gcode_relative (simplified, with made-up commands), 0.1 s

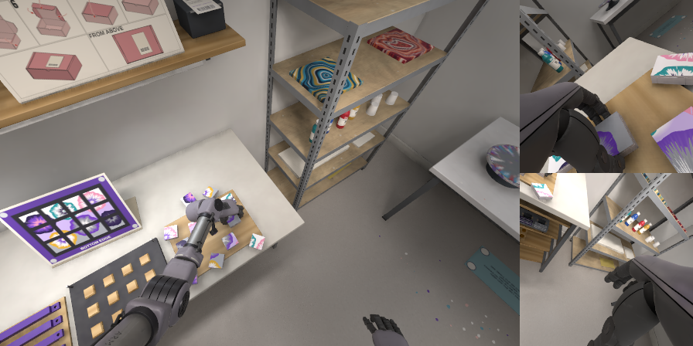R 213 -319 182, 0 -16 -99, 98 18 -3, 96, tips 15 -12 123, 26 105 124, 5 106 125, -16 106 122, -40 102 103. L 539 205 27, 0 0 -100, -69 72 0, 51, tips 15 -15 124, 24 -80 125, 5 -80 125, -11 -40 65, -27 -38 59. Base. Camera 228 14 956, 52 11 -85, 21 -98 0

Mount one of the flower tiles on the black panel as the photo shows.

T2 G91 G1 X0.0 Y0.0 Z0.0 A0.0 B0.0 C0.0 S34.7
T2 M100 (thumb) 0.1 -2.8 -1.2
T2 M100 (index) 0.0 2.0 -0.7
T2 M100 (middle) 0.0 2.0 -0.8
T2 M100 (ring) 0.0 0.0 -1.3
T2 M100 (little) 0.0 0.0 -1.3
